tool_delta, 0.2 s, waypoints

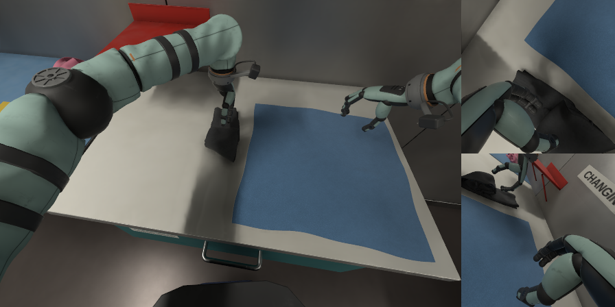R 309 333 346, -6 100 7, -59 -9 80, 46, tips 13 10 104, 18 68 105, 4 69 105. L -11 383 390, -12 80 -58, -14 -59 -79, 46, tips 13 -10 104, 18 -68 105, 3 -69 105. Base. Head -3 42. Camera 1287, 1 81 59, 100 -1 0

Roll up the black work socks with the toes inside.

R501500500500500500501t500500500i500500500m500500500 L500517501522500498499t500499500i500501500m500500500 B500500500 E500500
